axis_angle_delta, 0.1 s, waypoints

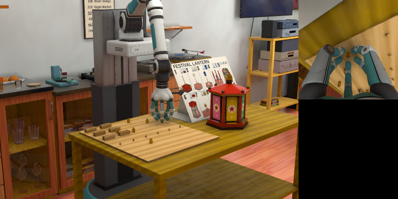R 508 -178 37, 0 0 -100, 16 -99 0, 34, tips 0 -25 147, 24 -8 147, 15 20 147, -15 20 147, -24 -8 147. Base. Camera 1928 -1527 605, -73 65 -24, 67 75 0

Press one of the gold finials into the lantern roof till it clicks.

position: 0.0 -0.1 -1.0; rotation: -0.33 -0.94 -0.01 0.1; gripper: 2.3; thumb: 0.0 0.5 0.0; index: -0.5 0.2 0.0; middle: -0.4 -0.5 0.0; ring: 0.4 -0.5 0.0; little: 0.5 0.2 0.0
base: 0.0 0.0 0.0
